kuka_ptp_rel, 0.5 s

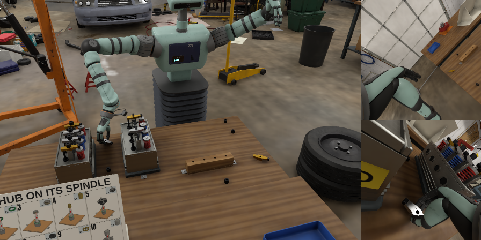R joints 88 92 -122 106 -157 50 -79, 454 -511 18, 0 0 -100, 73 -69 0, 17, tips 13 23 104, 20 53 106, 6 53 105. L joints 128 88 -66 92 142 -125 79, 458 316 536, 0 0 -100, -100 0 0, 81, tips 13 10 103, 18 -89 104, 3 -90 105. Torso joints 215. Base. Camera 1622 -443 834, -82 22 -53, 27 96 -1

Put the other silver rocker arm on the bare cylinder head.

R: PTP_REL {A1 7.67, A2 5.68, A3 0.72, A4 4.37, A5 6.98, A6 3.80, A7 -12.85}
R: GRIP(1.9)
R: SET_index({index_x -0.2, index_y -1.2, index_z -1.3})
L: PTP_REL {A1 -0.30, A2 0.13, A3 0.04, A4 0.24, A5 -0.17, A6 0.30, A7 -0.13}
SET_torso({t1 1.2})
